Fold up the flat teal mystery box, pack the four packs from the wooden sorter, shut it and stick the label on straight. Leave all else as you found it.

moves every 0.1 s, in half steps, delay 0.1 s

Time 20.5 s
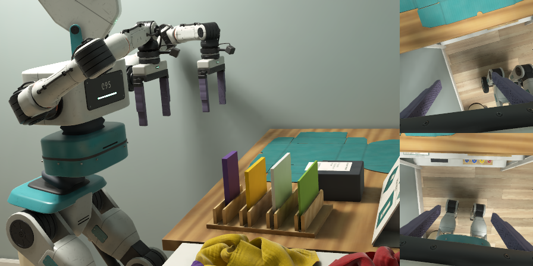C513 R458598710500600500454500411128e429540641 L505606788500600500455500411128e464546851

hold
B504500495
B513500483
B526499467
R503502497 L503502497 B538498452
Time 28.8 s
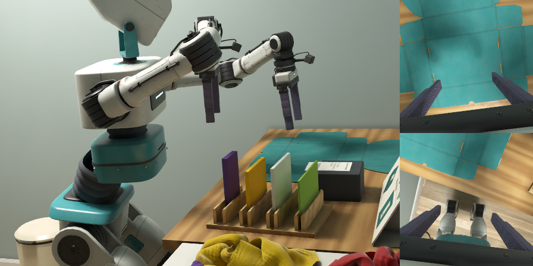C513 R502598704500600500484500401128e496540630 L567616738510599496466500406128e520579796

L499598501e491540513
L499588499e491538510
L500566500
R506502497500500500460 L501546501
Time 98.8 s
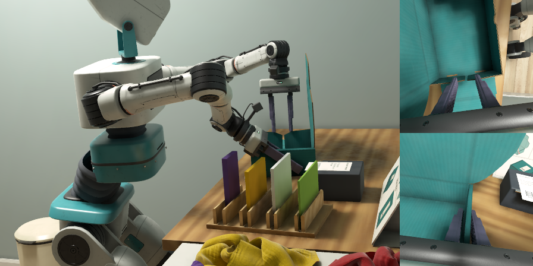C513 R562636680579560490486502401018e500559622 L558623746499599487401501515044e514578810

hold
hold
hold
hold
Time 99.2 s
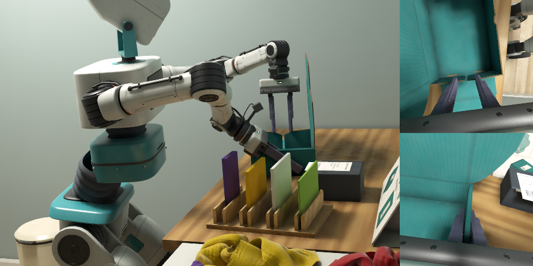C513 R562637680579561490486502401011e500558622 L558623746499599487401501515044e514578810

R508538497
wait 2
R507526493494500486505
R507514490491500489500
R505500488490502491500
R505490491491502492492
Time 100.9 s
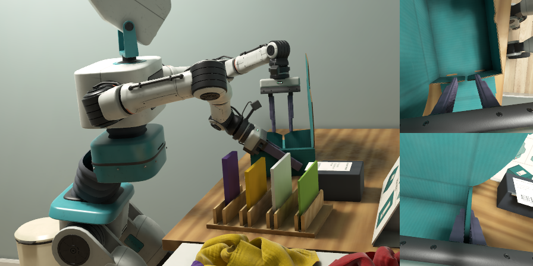C513 R562634679580559488486498401009e500557622 L558623746498599487401500515044e514578810

R504524490491502498500
R505532488e509514519
R505542486490502496503
R506546484488502495500
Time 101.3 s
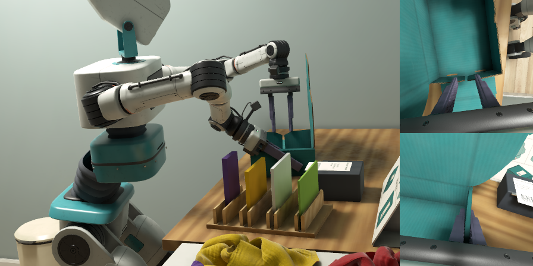C513 R562635679581558488487498401009e500558623 L558623746499599487401501515044e514578810

R505548483488502495495
R508548483490502493497
R509546484
hold
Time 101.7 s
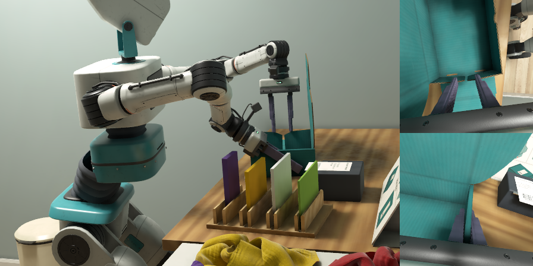C513 R561636679580559487487496401009e500558623 L558623746499599487401501514044e514578810

R509544481490502488500
hold
hold
hold
R509532487495502487500 L499490501
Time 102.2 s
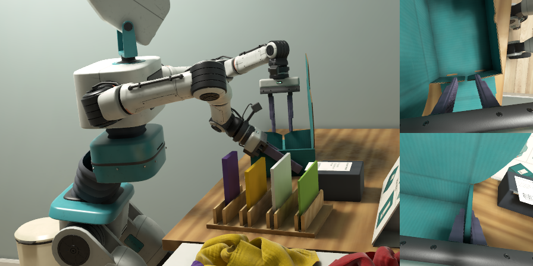C513 R561636679579559487487496401010e500558623 L558623746499599487401501514044e514578810

R508522491499502489495e508528512 L497464506503494503460e501474499
R510508495502502489495e505512507 L500460530504472501460
R510498498502502489495 L501478564507448501460
R508494500501502487500 L501492582509438502469
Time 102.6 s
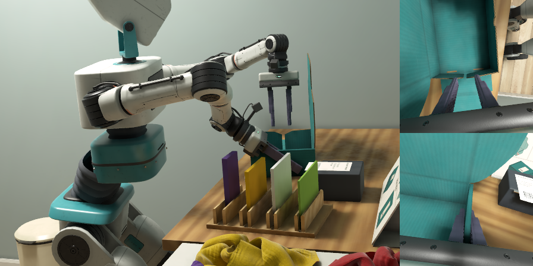C513 R561636679579561489486499401010e500558622 L558618749499599489400499505031e513575811

L499498584507436504500
R503504500 L501506579507434504500
L505516575507434504500
R494506500500502497500 L509526568506434503500
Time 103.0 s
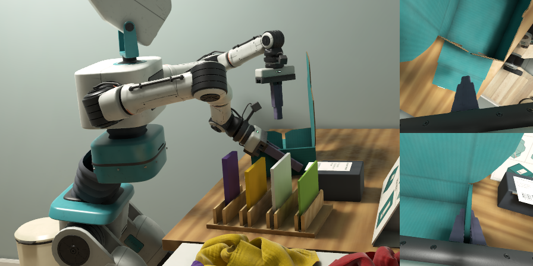C513 R562635679581558489486501401009e500558622 L558617767501600494410498457000e506574820

R487504502498504496500 L513538560504434501500
R482504502498504496500 L517544556504434501500e481508518
R480504501500504497500 L519546553503434503500e484506515
R480506501500504497500 L518546552501436501500
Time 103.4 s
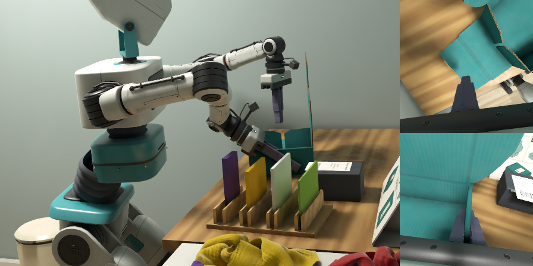C513 R560635679581557487484500401009e500558623 L561624781501600498443499418000e502576825

R482506502500504497500 L516544550501440501500
R490508502500502494500 L511526529503462500500
R497510503
R499512501500500494500 L501502499
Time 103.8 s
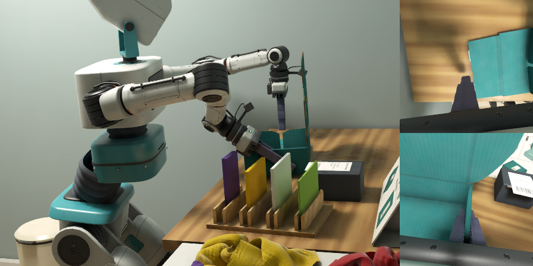C513 R557635679580557485481501402009e501559624 L564632791500600500481500402000e500578827

R499510501498500493500 L500502500
hold
hold
R499512501 L506524497
R499514501 L510546495499500501500
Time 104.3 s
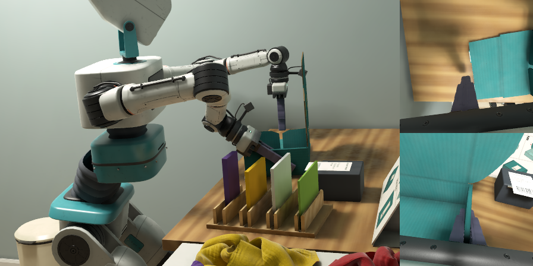C513 R557635679580558485481501402009e501559624 L564632791500600500481500402000e500578827

R499518501 L507546495
L503532494
R499516501 L499516486
L496504478
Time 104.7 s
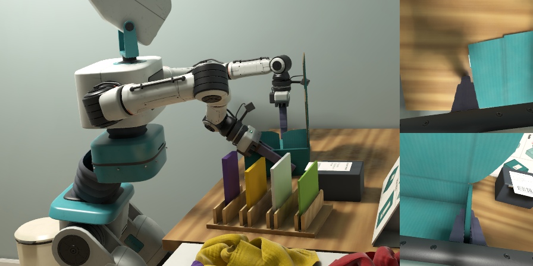C513 R557635679580559485482501402009e501559624 L565641789499600500481500402000e500581826

L496496480
L497484486
L498468482
L496458475
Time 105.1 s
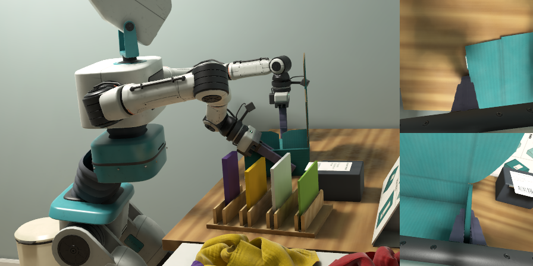C513 R557636679579559486482500402009e500559623 L565640788500600501482501402000e501581825

L494454468
L493456461497502500540
L492462452497502500540e515480487
L491472451496502502540e516484485
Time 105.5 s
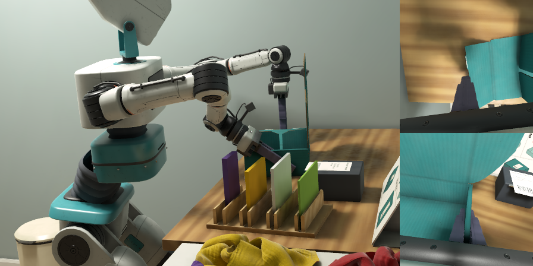C513 R557636679579560485482500402009e500559623 L564630784500600501482502402000e503578823

Re509514519 L493488464496502502540
L496504483496500502540
L500506494497500500540
L500504497499500501534
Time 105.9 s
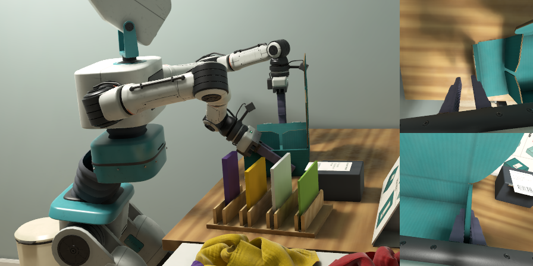C513 R556636679579560485481500402009e500558624 L563626777500600500481500402036e505575822

hold
L501508499496500502500
L500542494480500504500
L500576492471500506500
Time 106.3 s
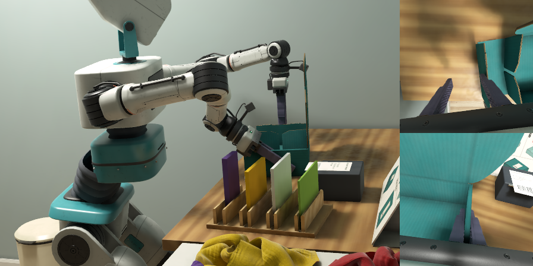C513 R556636679579560485481500402009e500558624 L563626777500600499481498402070e505576822

L503576511494500500500
L505556527524500495500
L500530506525502496500
L498508479
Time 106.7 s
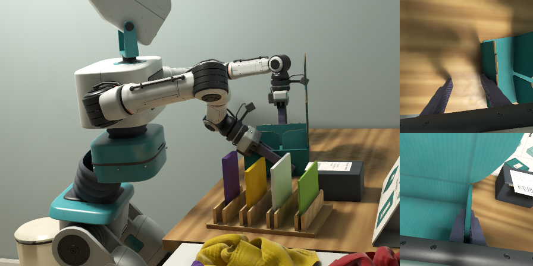C513 R556636679579559486482500402009e500558624 L563640779499600495482495402070e502581824

L498492476
L496482478497500500500
L496474475485502502500
L494470471471502506500
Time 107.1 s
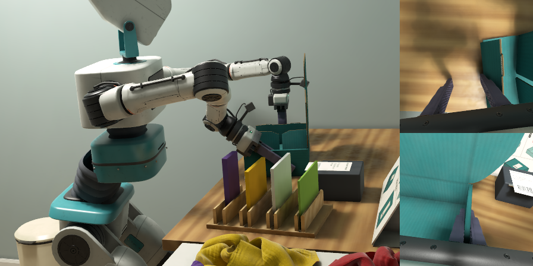C513 R556636679579560485481500402009e500558624 L563639777500600501482501402068e504581822

L496468463464502507500
L492466455461502507500
L492466449458502508500
L490468445458502508500
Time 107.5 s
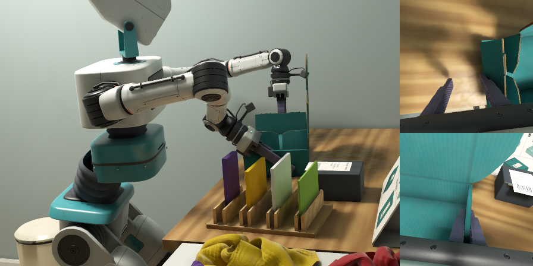C513 R556636679579560485481500402009e500558624 L562631773496597478482477404069e501580825

L489470435461500507500
L488468424465498506500
L488476418478500504500
L488490416492500500492
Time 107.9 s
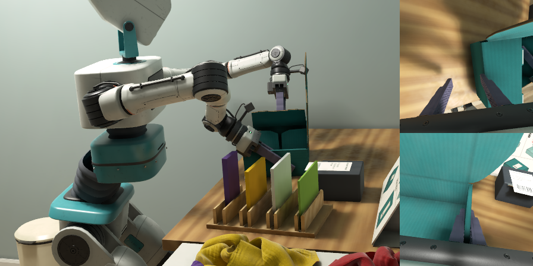C513 R556636679579559486482501402009e500559623 L559624759491586450484450415070e500583825

L491498418515500489500e527490473
L497500427534498477486e535478464
L515516454536494454500e516482485
L532530483528492436500
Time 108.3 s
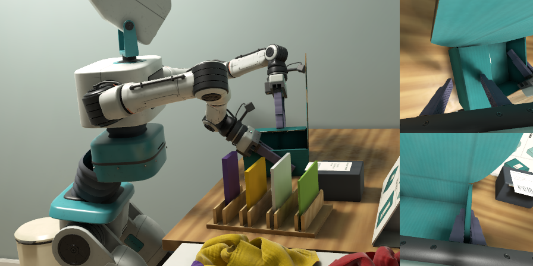C513 R556636679579559486482500402009e501558624 L557622741498591459480459411068e506581819

L537536498521488430500
L535536497517486431500e482514516
L531532496513486436500e489522509
L529528494506486440500
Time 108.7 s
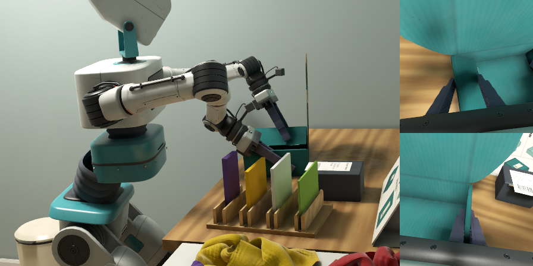C513 R556636679579560486482500402009e500558624 L564629738547585478475488404056e504582822

L527524500503488446474
L522510523505494464500
L518498543505498483460
L516494539507498493460
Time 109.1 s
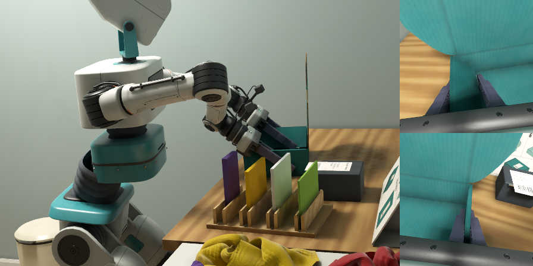C513 R556636680579559486482501402009e500559624 L568634739577562485480500402056e502590822

L512494522508498497460
L509496514
hold
hold
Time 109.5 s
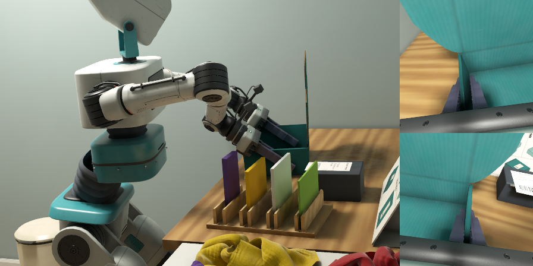C513 R557635681580559487482502402009e501559624 L569633743578561487481504402018e499589825

hold
hold
L501500501501500499497
hold
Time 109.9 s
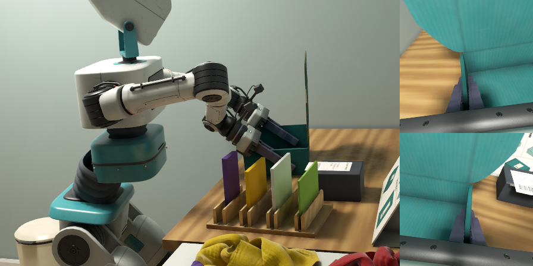C513 R557636680580559486481502402009e501559624 L570633744578561487481504402010e499589825

hold
hold
hold
hold
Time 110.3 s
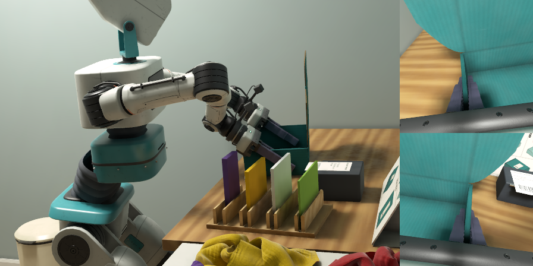C513 R557636680580559486481502402009e501559624 L570633744579560487481504402009e499589825

hold
hold
L501512501503500497500
L502522504503500497504
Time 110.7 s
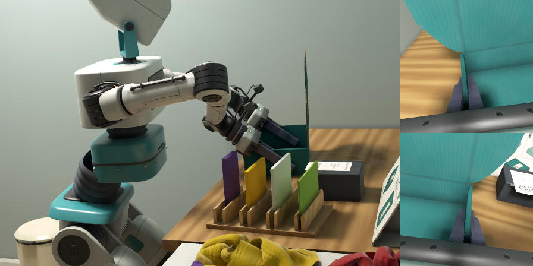C513 R557636680580559486481502402009e501559624 L570633744579560487481504402009e499589825

L503530506
L503530506507498495500
L505532507508496494500
L503536506504498493500
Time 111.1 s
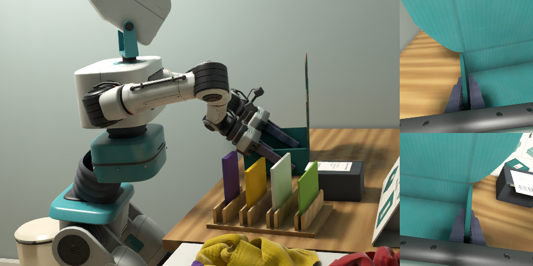C513 R556636680579559485481501402009e501559625 L570635744579560486480504402013e498590826

L505536507502498491497
L503540508
L503540508
hold
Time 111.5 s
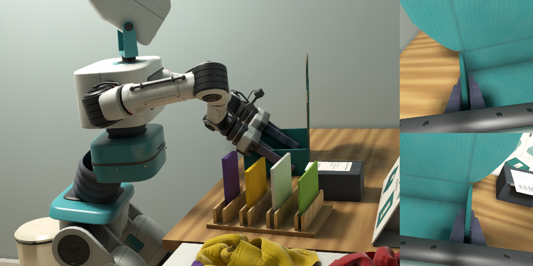C513 R556636680579560485481501402009e501559625 L570636744579560487479506402013e498591825

hold
L505538510499496489497
hold
hold
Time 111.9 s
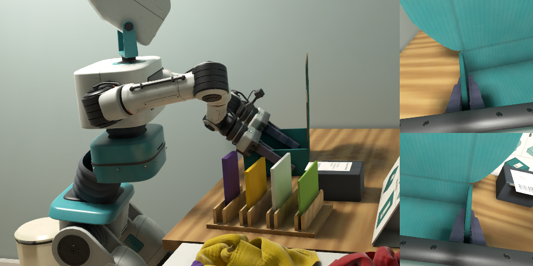C513 R556636680579560485481501402009e501559625 L570636744579560487479505402011e498591825

hold
R508506491498500490521 L506526500494496492519e496512499
R514498488498500493500 L505514491488496495500
R512492490498498493500 L502502491493498493500
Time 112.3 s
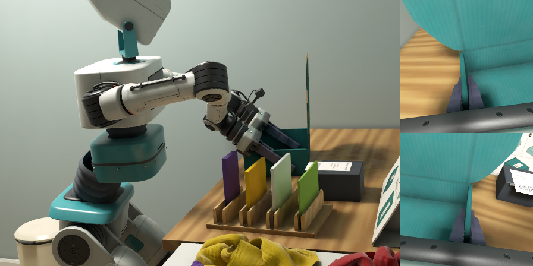C513 R557636680579560485481501402009e501559625 L570637743578561485481501402010e498590826

R507492495498498496500 L501492496498500493500
R500494500501500499500 L500484500501500496500
R494492500502500504510 L496480502500500503513
R479466502502500518500 L482458505502498518500
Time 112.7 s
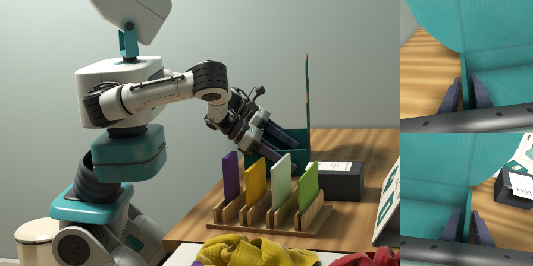C513 R557634679579560485481501402039e500558623 L570634743577562485481500402039e499590825

R462436506506500532500e470438473 L464432510507498531500
R451424509507500539500e465434473 L452422508509500538500
R449422505509500541500e463446469 L452426508509506538520
R459418476508500542500 L467452513510528528500
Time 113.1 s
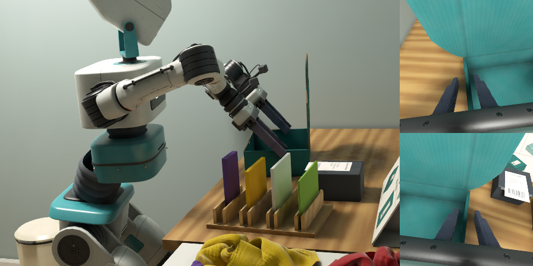C513 R549621680562577488481500402040e495547618 L562620744561579488481500402050e502581824

R469416448508500545500 L484480518511552515500
R476416435508498545500 L494496519509562508500
R478420426508492542500 L496498516507562507540
R489444411502478534500 L496500510509562505500
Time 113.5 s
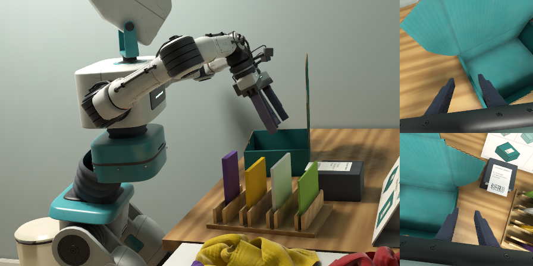C513 R543602669535594494483500402040e485540607 L558615748544586475446503416070e496576830

R501470395495462526500 L497500503509564505500
R511492388494452519500e467524453 L499504499510564507500e511494491
R515506386495446512500e467526456 L497504497510564507500
R516510385493444510500e474530463 L497504497509562505500
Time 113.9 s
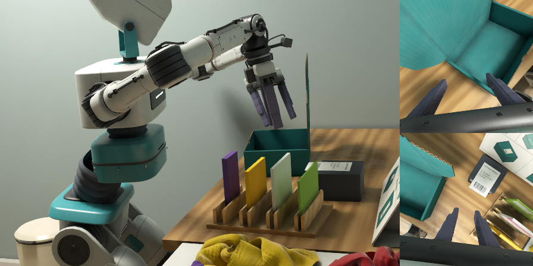C513 R543596646519598500513498401040e477544597 L558616749525590463412504452100e495575831

R516510385492444509500e477524471 L498504496509562505500
R518510386493442507500 L500506497510564507500
R516510385493442507500 L500508497510560504500
R516510385492442509500 L500514497507546504500
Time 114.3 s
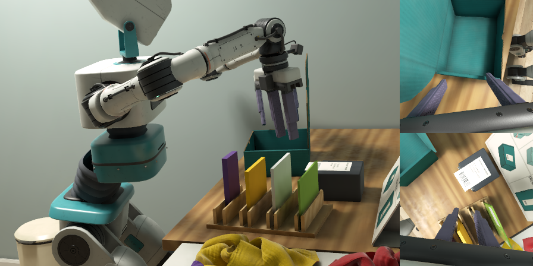C513 R546598620511599503555497416040e472550590 L558616748502593463400501499100e503575824

R516508385490442508500 L499522499506530503500
R518508386492442506500e517500511 L500534497503516500500
R516508393493448507500e525496520 L498538496
R511504434494468503500 L499524499
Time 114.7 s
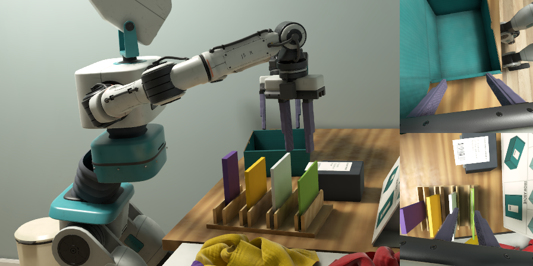C513 R550600594504600502585498447040e474552590 L557622747493594466402500519100e508577819

R506502478494488500500 L499520501
hold
hold
hold
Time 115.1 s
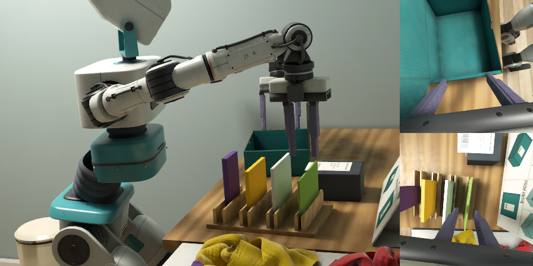C513 R550600589502600500590498456040e476552592 L557622747493593465402500519100e507577819

hold
hold
R503500500
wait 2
R504536504500498500481
R507572507500496500500
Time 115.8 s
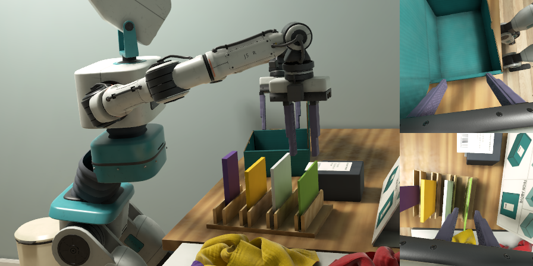C513 R551601589503600500590497456040e476552592 L557622747493593465402500519100e507577819

R504578504
R503564503
R504540501
R503520500500500500479
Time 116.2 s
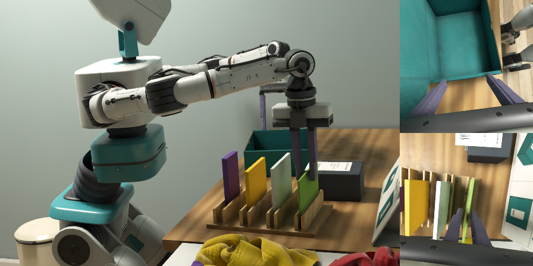C513 R551616589503600500590498457021e475559590 L557622747493593465402500519100e507577819

hold
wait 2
R501496501
R500458500
R502418507501500501500e508460518
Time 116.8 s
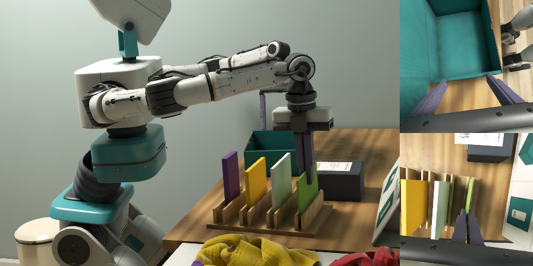C513 R551617589503600500591497458003e475560589 L557622747493593465402500519100e507577819

R519412539506502500500
R534428572511506499500
R547446597515510498500
R555456612518512498500
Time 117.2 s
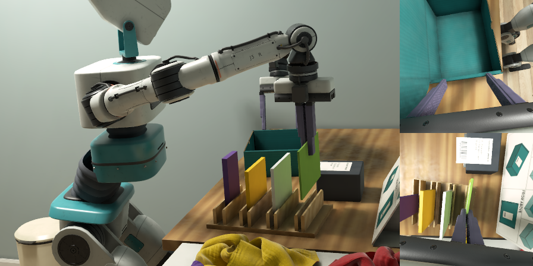C513 R555600598503600505590499456003e481552596 L557622747493593465402500519100e507577819

R552462618518514498500
R543466616517518499500e534482561
R504478596511532502500
R464490575507546507500
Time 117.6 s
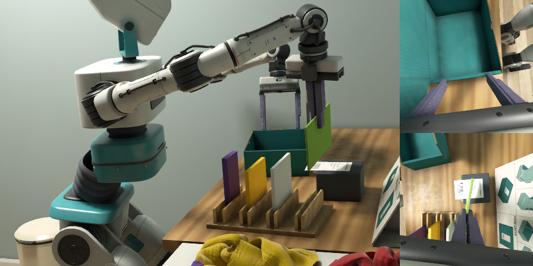C513 R566591623506598518584505446003e491548610 L557622747493593465402500519100e507577819

R435496560506554508500
R419502553503560511500e448494441
R410506551502562513500e450492451
R407508551503564514500e454492461
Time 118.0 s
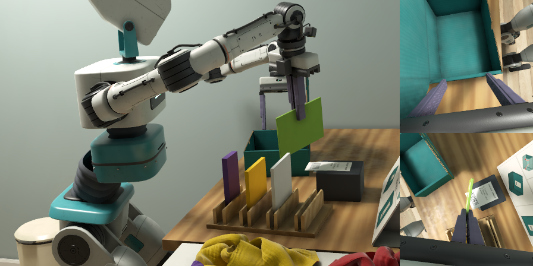C513 R553589638508598518555510417003e482547600 L557622747493593465402500519100e507577819

R418510560505560515500e469490477
R435512577509554514500
R467518595515540511500
R502520610522524506500
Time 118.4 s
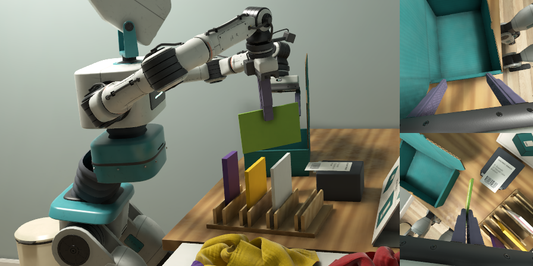C513 R536591652507598518512517402003e475545595 L557622747493593465402500519100e507577819

R525522621524514503500e541508535
R532522622524512500500e541506541
R535522622525510499500e543514542
R537520620525510499500e542518543
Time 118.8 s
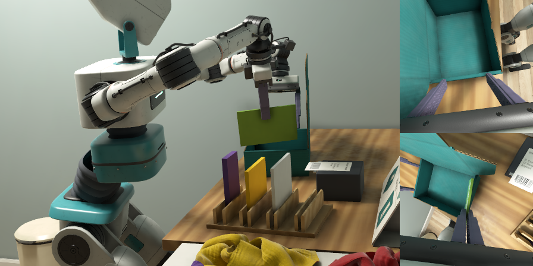C513 R539595678507594533497533406003e484546602 L557622747493593465402500519100e507577819

R537518620525510499500
R535520622525510499500
R537520620525510499500
R538520619525512499500e533528552
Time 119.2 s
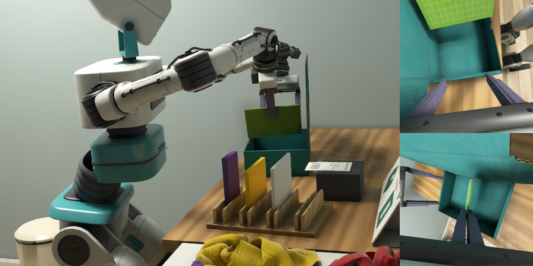C513 R547600705510587549490549414003e494551614 L557622747493593465402500519100e507577819

R528514588518508498500e522518539
R514506538510504498500e508506515
Re498502496
R503500497501500499500
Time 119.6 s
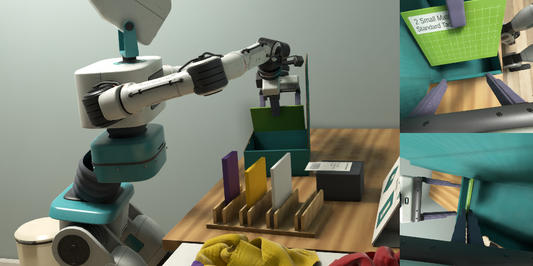C513 R552602723513580559485560421003e499555623 L557622747493593465402500519100e507577819

hold
R503522503
R505552507
R505572510
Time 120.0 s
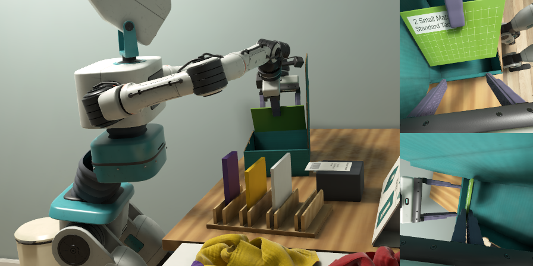C513 R552604723514579559486561422003e499556622 L557622747493593465402500519100e507577819

R505576510
R505566507500502497500
R504554504500502497517e504516504
R503532503500500500500
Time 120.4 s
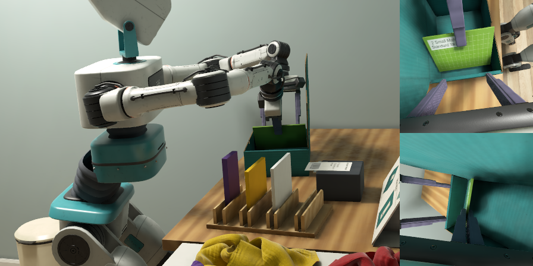C513 R553619725515579559486561422003e501563623 L557622747493593465402500519100e507577819

R501514501
hold
hold
hold
